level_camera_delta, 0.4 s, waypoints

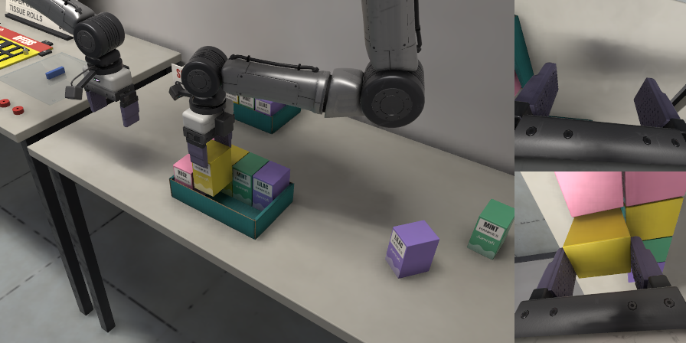R -87 570 799, 1 100 1, 57 -1 82, 65. L -307 552 919, 0 100 0, -81 0 58, 94. Base. Camera 715, 1 62 79, 100 -1 0

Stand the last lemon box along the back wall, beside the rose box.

R492542498509500494498 L500500500 B500500500
